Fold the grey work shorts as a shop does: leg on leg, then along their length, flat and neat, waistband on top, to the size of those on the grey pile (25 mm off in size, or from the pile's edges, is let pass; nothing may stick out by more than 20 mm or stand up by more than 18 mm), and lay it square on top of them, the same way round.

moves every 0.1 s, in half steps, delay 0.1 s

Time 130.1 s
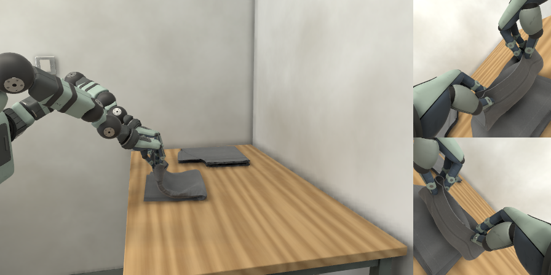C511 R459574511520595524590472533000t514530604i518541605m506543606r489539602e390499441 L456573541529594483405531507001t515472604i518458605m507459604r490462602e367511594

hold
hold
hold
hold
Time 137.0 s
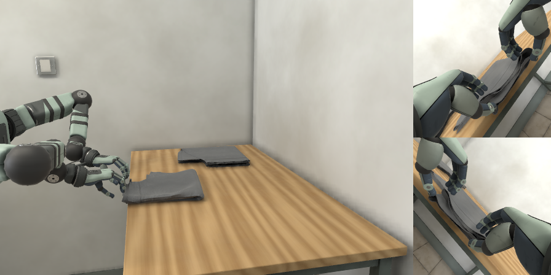C511 R426595508545585528579448532023t513521604i517557605m503557605r489558602e404550424 L424594536553584486417554509027t513481604i517441605m504441605r489441602e367528603

R499476498497502518500e510440523 L495480509499500518500
R499466498497502518500e505416512 L494472513499500520500
R499462498497500520500e497422497 L496468514499498520500
R498458499497500520500e491430494 L497464510499498520500e466444479
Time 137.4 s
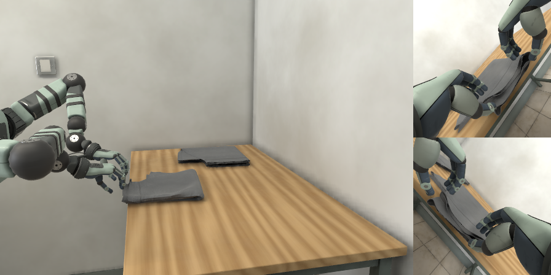C511 R426590507534590526585459532023t513521604i517557605m503557605r489558602e405544427 L423590537542589484411544509027t513480604i517441605m504441605r489441602e363510598

R500458500497500518500e489436495 L500460508499498520500e466456489
R500460500495502517500e487438494 L501462511501498519500
R503460497494502515500e485442502 L503464511504496516500
R507462498493502511500e484446504 L504464509505496514500
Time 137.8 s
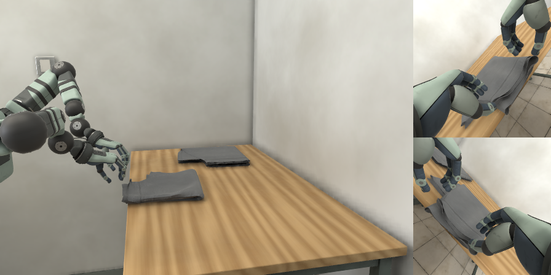C511 R426582507521595523590472533023t513521604i517557605m503557605r489558602e402529426 L422582539529594484405530507027t513480604i517441605m504441605r489441602e355499595

R512464495491504510500e484450506 L508462510505496514500
R514464493491504510500e482452506 L511464513505498514500
R518462494494504509500e481454503 L515464514505498512500
R520462493494502509500e480460505 L517464515505496512500
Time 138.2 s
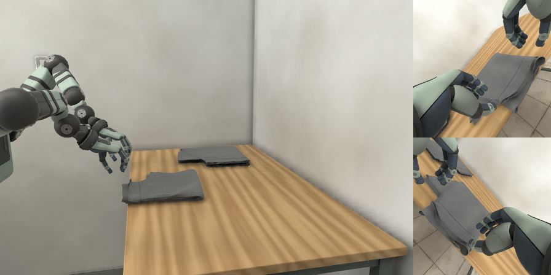C511 R428574506513598517593482532023t513521604i517557605m503557605r489558602e398517427 L424574542519597487402520505027t513480604i517441605m504441605r489441602e350494592

R523464492494502509500e480462505 L517466513505496512500
R523466490494504509500e481464509 L519466513505498512500
R525466492494504509500e485470510 L519466515504498509500
R525468492494502507500 L518468517504496509500
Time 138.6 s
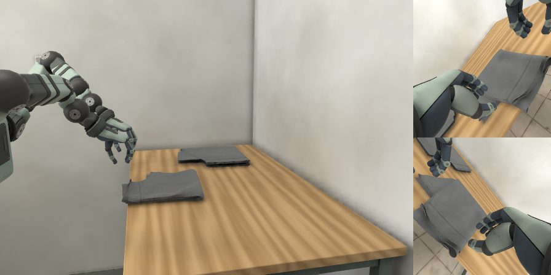C511 R433566504506599512595490530023t513521604i517557605m503557605r489558602e394508428 L428566545510599491401511504027t513480604i517441605m504441605r489441602e348490589

R523470492494502507500 L519470515504496509500
R522472489494502507500 L519472513504498507500
R521472491495502505500e487478517 L517474513504498507500
R516478494497502503500e486478515 L512480509
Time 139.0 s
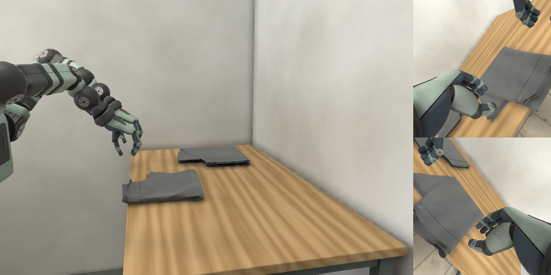C511 R439560502501600507596497529023t513521604i517557605m503557605r489558602e392504430 L432560549504600494400504502027t513480604i517441605m504441605r489441602e348489586

L503490505499500502500
L498496499
hold
hold
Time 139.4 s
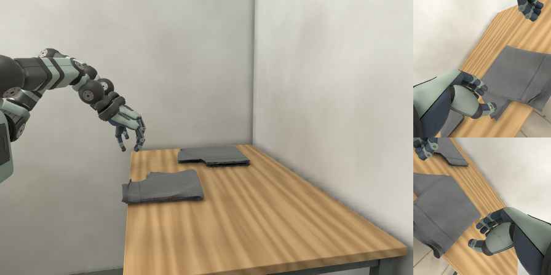C511 R441557502499600506596499528023t513521604i517557605m503557605r489558602e390501432 L434557551501600494400501501027t513480604i517441605m504441605r489441602e349488585

hold
B501500500
B506501500
B515502500
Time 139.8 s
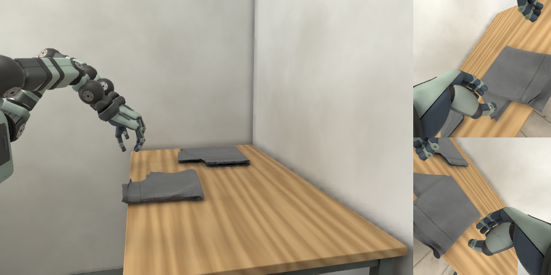C511 R441557502499600506596499528023t513521604i517557605m503557605r489558602e390501432 L434557550501600494400501501027t513480604i517441605m504441605r489441602e349488585

B525504500
B535506500
B542507500
B547508500
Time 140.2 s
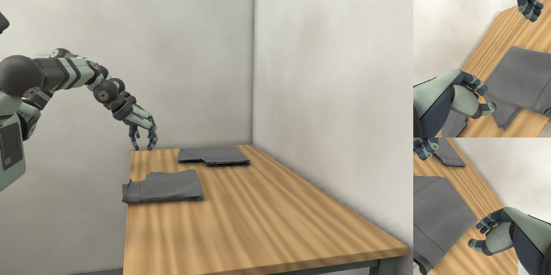C511 R453557505499600506596499528023t513521604i517557605m503557605r489558602e400501435 L446557554501600495400501501027t513480604i517441605m504441605r489441602e359488588

B550509500
B550508500
B548508500
B544507500
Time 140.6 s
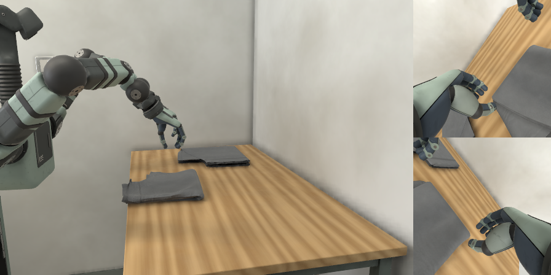C511 R474558512499600506596499528023t513521604i517557605m503557605r489558602e421501441 L467558561501600494400501501027t513480604i517441605m504441605r489441602e380488594

L496498499 B537506500
B529505501
B519503500
B508501500
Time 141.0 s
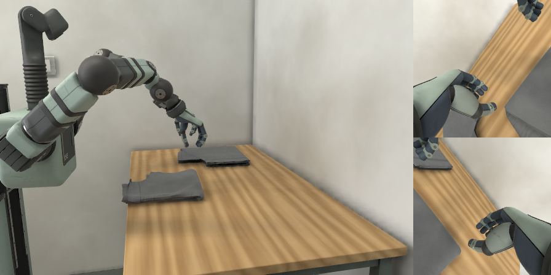C511 R490558517499600506596499528023t513521604i517557605m503557605r489558602e437501446 L482558566501600494400501501027t513480604i517441605m504441605r489441602e395488599

hold
R495496497500500500500
hold
hold
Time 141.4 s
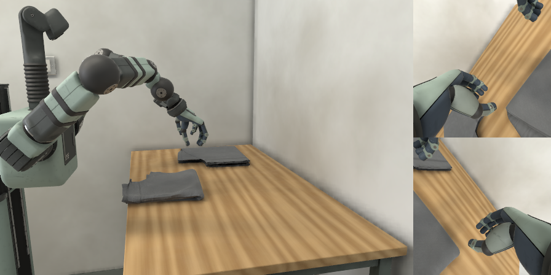C511 R489557517499600506596499528023t513521604i517557605m503557605r489558602e439501447 L482557565502600494400502501027t513480604i517441605m504441605r489441602e397488600

hold
hold
hold
R496504499500502500500t500499500i500501500m500501500r500501500 L499504498t500501500i500499500m500499500r500499500
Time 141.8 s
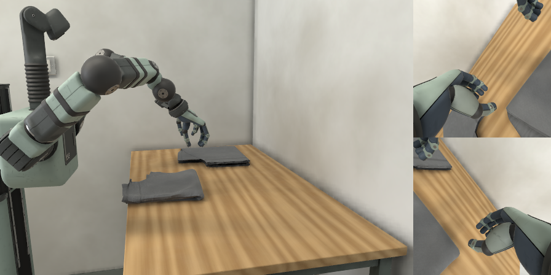C511 R490558517499600506596500528023t513521604i517557605m503557605r489558602e439501447 L483558566501600494400501501027t513480604i517441605m504441605r489441602e398488600

R501512498499504502500t500495500i500504500m500505500r500505500 L501510498499502502500t500505500i500495500m500495500r500495500
R502518499498504501500t500492500i500508500m500508500r500508500 L502516499t500508500i500492500m500492500r500492500
R502520499498506501500t500490500i500510500m500510500r500510500 L502520499498502501500t500508500i500492500m500492500r500492500
R500522500499508502500 L502522499498504501500
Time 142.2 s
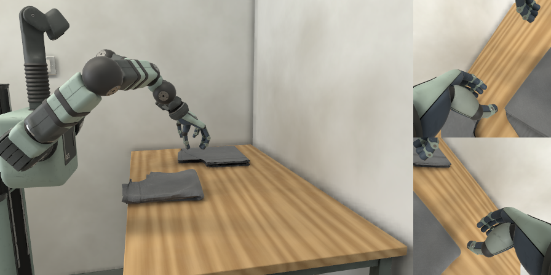C511 R491560517498600505597501526034t513516604i517563605m503563605r489564602e440502448 L483560565500600494400500502038t513486605i517435605m504435605r489435602e399489600

R500524500499508502500 L502524499498504501500t500503500
R501528498497508503500 L505526497498502501500
R502530499497508503500 L505528497498502501500
R502530499497508503500 L505530497497504503500
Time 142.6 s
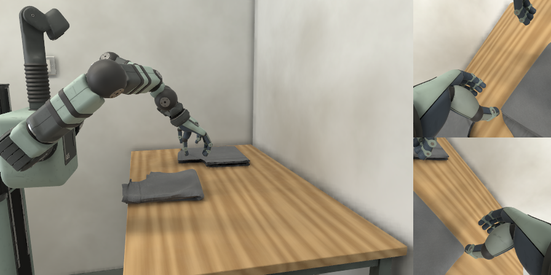C511 R491566517496600503598503520045t513511604i518568605m503568605r489569602e441503451 L484566565499600492400499504045t513490605i517432605m503432605r489432602e402492601

R502532499497510503500 L505530497495504503500
R502532499497510503500 L505532497495504503500
R502532499498510501500 L505532497498504501500
R502532499499510502500 L505530497498504501500
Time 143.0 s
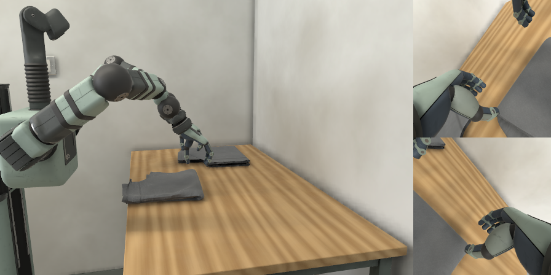C511 R492574517493600502599506512045t513510604i518568605m503568605r489569602e443506455 L486573565496599489400497508046t513490605i517432605m503432605r489432602e406495602

R502530499499508504500 L503528495497504503500
R502528499497508503500 L505526497498504501500
R502526499498508501500 L505524497498504501500
R501522498498506501500 L503522497
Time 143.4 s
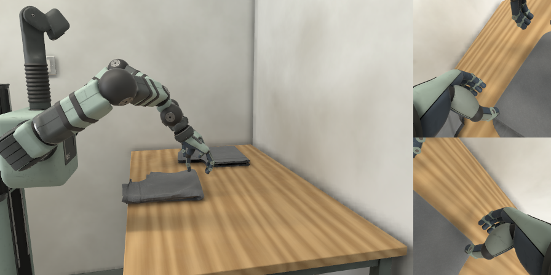C511 R493580517491600501599509506045t513510604i518568605m503568605r489569602e446509458 L487580564494599488401495511046t513490605i517432605m503432605r489432602e410498603

R501520498499506502500 L501520496498502501500
R501516498499506502500 L501516498498502501500
R500512500 L502512499
R498506499500502500500 L501506498500502500500
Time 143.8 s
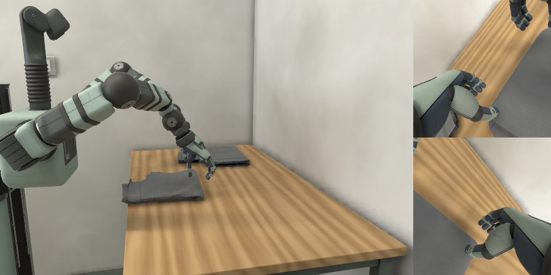C511 R494585517490599500599510501045t513510604i518568605m503568605r489569602e447511460 L488584564493599486401494512046t513490605i517432605m503432605r489432602e412501604

R499502498
L496498499500500500500
hold
hold
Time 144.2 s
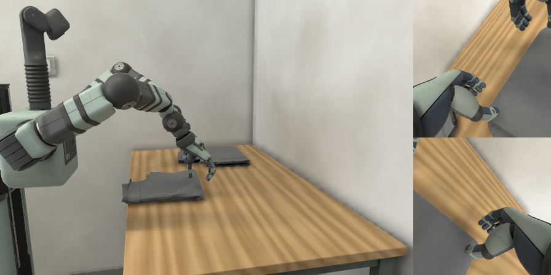C511 R494585517490599500599510501045t513510604i518568605m503568605r489569602e447511461 L488585564492599486401494513046t513490605i517432605m503432605r489432602e413502604

R498502499 L501502498
R498508499e508514502 L501506498
R499512498 L498512499
R499514498 L498514499
R498516499 L500516500
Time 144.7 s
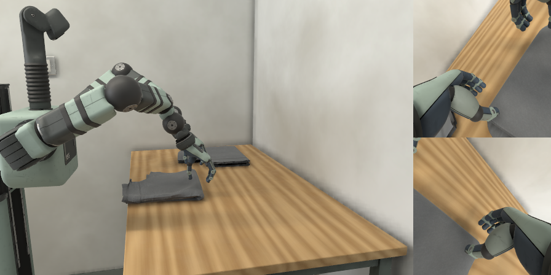C511 R494587517490599500599510501045t513510604i518568605m503568605r489569602e448513461 L488587564492599486401494513046t513490605i517432605m503432605r489432602e413502604

R498518499498500501500 L500518500
R498518499 L500520500
R498520499500500500500 L500520500
R498520499 L498520499
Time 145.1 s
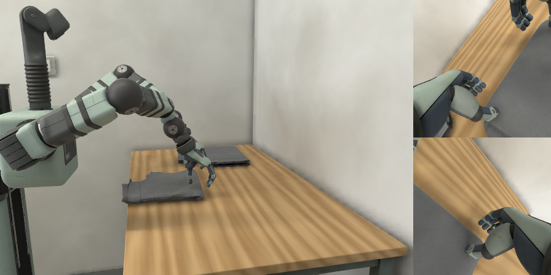C511 R494591517489599499599511500045t513510604i518568605m503568605r489569602e449515462 L489591564492599486401494513046t513490605i517432605m503432605r489432602e415505604

R498518499 L498518499
R498516499 L498516499
R498516499 L500514500
R499512498 L500512500
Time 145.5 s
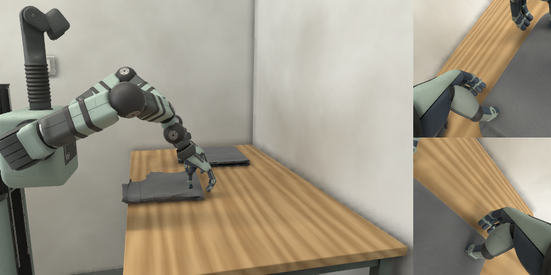C511 R494596517489599499599511500045t513510604i518569605m503568605r489569602e450517462 L489595564492599486401494513046t513490605i517432605m503432605r489432602e417507604

R499508498 L500510500
L499504498
R498502499
hold
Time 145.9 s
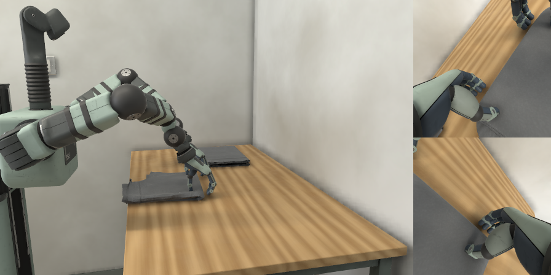C511 R494598517489599499599511500045t513510604i518568605m503568605r489569602e450518462 L489598565492599486401494513046t513490605i517432605m503432605r489432602e418508604

hold
L498500499
R496500499 L498502499
R496504499 L499504498
R497506497 L497506497
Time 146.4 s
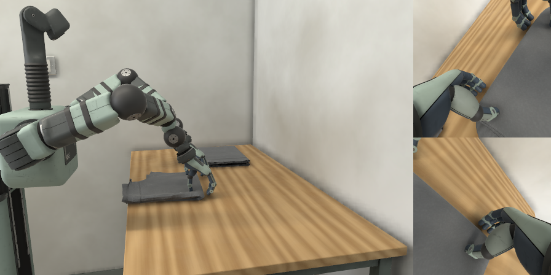C511 R494598517489599499599511500045t513510604i518569605m503568605r489569602e450519462 L489598564492599486401494513046t513490605i517432605m503432605r489432602e418508604

R499508498 L497506497t499500500
R498508499 L499506498
R496506499 L499506498
R497506497 L498506499
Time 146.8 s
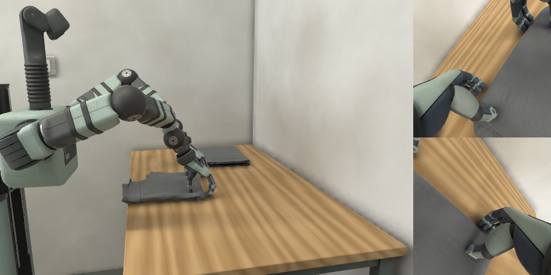C511 R494599517489599500599511500045t513511604i518569605m503568605r489569602e451519463 L489599564492599486401494513046t512490604i517432605m503432605r489432602e419509604

R499506498t500499500
R499506498 L498506499
hold
R496508499t500499500 Lt501500500
hold
L498508499
Rt500498501 Lt501499500
L496506499
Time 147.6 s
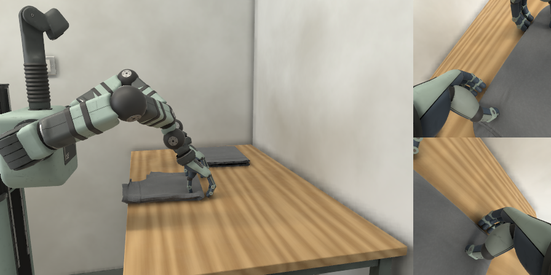C511 R494600517489599500599511500045t513511604i517569605m503568605r489569602e451520463 L489599564492599486401494513047t512491604i517432605m503432605r489432602e419509603

hold
R497506497
hold
Rt500501500i500498500m500499500r500498500 Lt501497501i500502501m500502500r500502500
R494508498499500504500t500504500i500495500m500496500r501495500 L496508499499500502500t500494501i500505501m500505500r500505500
R492508498498500506500 L494508500498500506500t500495500i500505500m500505500r500505500
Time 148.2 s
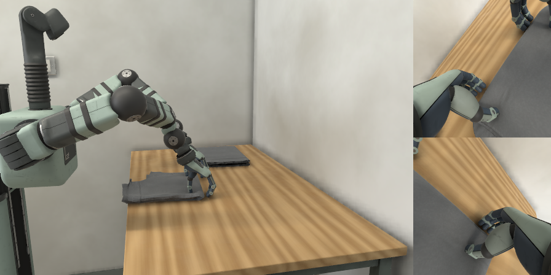C511 R494600517489599500599511500045t513511605i517568605m503568605r489569602e451519463 L489599564492599486401494513046t512490604i517432605m503432605r489432602e419509603

R492508498t500504500i500495500m500496500r500495500 L492508500i500506500m500505500r500505500
R492508498t500504500i500495500m500496500r500495500 L492506500t500495500i500507500m500505500r500505500
R490508497t500504500m500496500r500495500 L492506500i500506500m500505500r500506500
R490506497t500504500i500495500m500496500r500495500 L492506500t500496500i500507500m500505500r500506500
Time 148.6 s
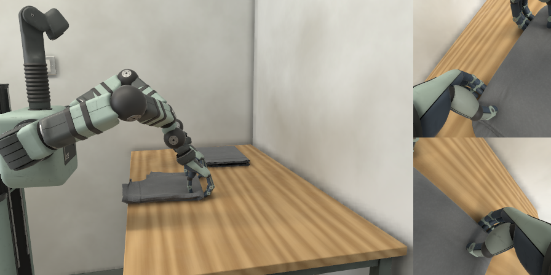C511 R493600517487599499599513500036t512515605i517564605m503563605r489563602e451519463 L488599564489598486401491513035t512486604i517439606m504438605r489438602e419509603

R492506498t500504500i500495500m500496500r500495500 L492506500t501495500i500507500m500505500r500506500
R492506498t500504500m500496500r500495500 L492506500i500507500m500505500r500506500
R490506497t500504500i500495500m500496500r500495500 L489506501t501495500i500508499m500505500r500506500
R490506497t500504500i500495500m500496500r500495500 L489506501t500495500i500509499m500506500r500506500
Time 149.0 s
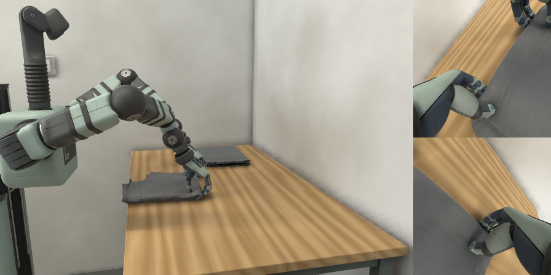C511 R491600517486599499599514500027t512519604i517558605m503559605r490558602e451519463 L487599564489598485401491513025t512482604i517445606m504444605r489445603e418508604

R490506497t500504500i500495500m500496500r500495500 L490506499t500495500i500509499m500506500r500506500
R490506497t500504500i500494500m500496500r500494500 L491508502t500495500i500506499m500506500r500506500
Rt500505500i500494500m500495500r500494500 L491508502t500494500i500503499m500506500r500506499
R493506496t500501500i500493499m500495500r500494499 L489508501t500498500m500506500r500507499
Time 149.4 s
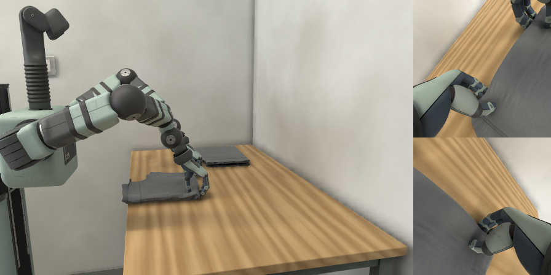C511 R490599517486599499599514500022t512521605i518555606m503555605r489554603e450519462 L486599564490598485401492513017t513480605i518450607m504450606r489452603e417508605

R490508497i500491499m500495500r500493499 L489508501i500502499m500507499r500506499
R490506497i500491499m500494500r500493499 L489508503m500508499r500506500
Ri500492499m500494499 Lm500508499
R495506497i500491499m500494500r500494500 Lt499490498i499506498m500504498r501502500
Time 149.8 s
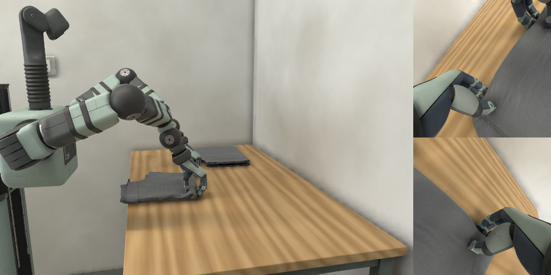C511 R489599517487599499599514500019t512518605i518550606m503550606r489548603e450518462 L485599564490598485401492513015t514480605i518450606m503455607r489458603e417508605

Ri500491498m500494499r500494500 Lt500476493i499513495m501507495r501502499
Rm500494499r500494499 L494508500t502465486i499519492m501510493
R497508497i499497499m500493499r501494499 Lt502464483i499519491m501511493
Lt502469485
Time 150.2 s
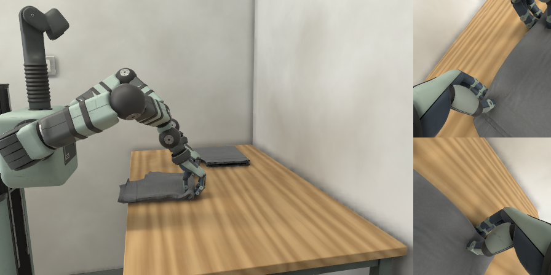C511 R489599517487599499599513500016t512516605i519544606m503544606r489543603e450518462 L484599564490598485401492513005t515474604i516454605m503458605r490460602e416508605

Rt501514498i499495498m500498499 L498506501
Rt502527493i499487495m501495496 Lt501471485i500519491m501511494
Rt504538486i498480491m501491494 Lm501512494
Rt505540483i497479489m501490494 Lt501470485i499520491
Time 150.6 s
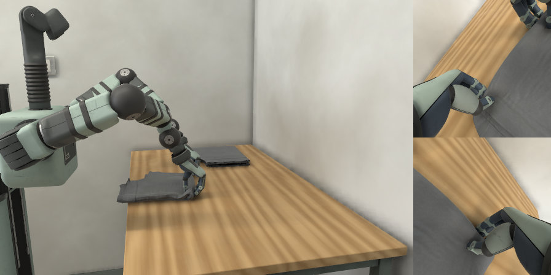C511 R489599517486599499599514501013t512518605i518544606m503542606r489540603e450518462 L484599564490598485401491513003t517471603i517454605m504458605r490460602e417508605

R497508495498500499500
Rt505533485i497479489m501490495 Li499521490m503512494
Lt501469485r500501500
R495504495t505533485m502489495 L496504501
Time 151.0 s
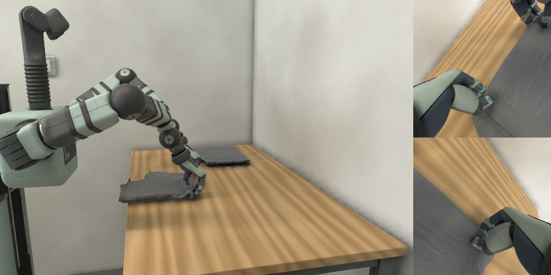C511 R489600518487599499599513501004t512525604i518542605m503541605r489540603e450518463 L484599564490598485401492513002t517471603i517454605m502459606r490461602e417508605

R493498494t505534484i497478488m500488494 L494498500501498498500t501468484i499522490m502513493
R493490494501500498500 L490490499
R491482495501500496500t505535484 L487482501503500497500m502514493
R489476495500500494500 L487474501i499523489
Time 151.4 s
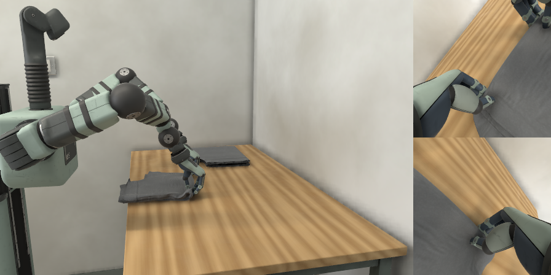C511 R488598517487599499599513501003t512525604i518542605m503540606r489540603e450517462 L484598564491598485401492513002t517471604i517454606m503459606r490461603e415507606

R487470494500500494500 L488468499501500496500t500467483
R487466494502500494500t505535483m501488493 L488466499502500494500
R486464496502500494500e485470496 L488464499502500494500i498523489
R487464494502500494500e481464501 L488464499502500494500
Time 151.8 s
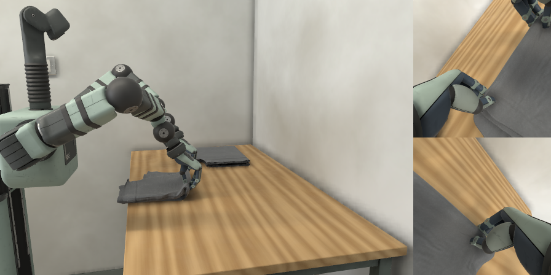C511 R486593517491600500600509501003t512526604i518542605m503540606r489540603e448513461 L481592564494599486401495513002t517471604i517455606m502460607r490461602e411503606

R487462494502502494500 L486464498502500494500
R486462496502502494500 L486464498502500494500
R488466497499500496500e479470501 L488464499502500494500
R488468497499500496500e477468502 L488466497502500494500
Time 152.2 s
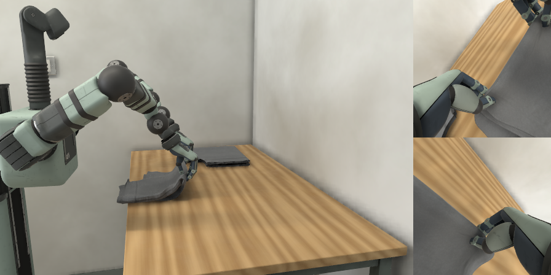C511 R483585517495600501600505500003t512526604i518542605m504540606r489540603e444506460 L479585564498599487401500513002t517472605i518455606m502460607r490461602e406499607

R488470497501500496500e482476499 L488470497
R491474495501500496500 L490474499501500496500
R493480496501500496500 L492480498501500496500
R495484497 L494484498
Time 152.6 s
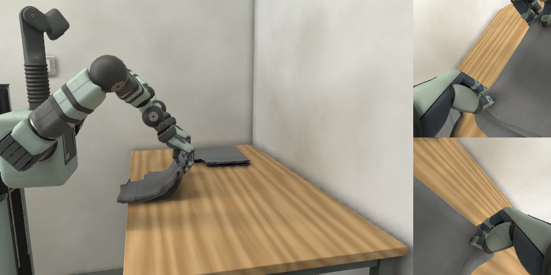C511 R481579516498600501600502501003t512526604i518542605m504540606r489540603e440500460 L477578564501599488401503513002t517472605i518455606m502460607r490461602e401496608

hold
hold
hold
hold
hold
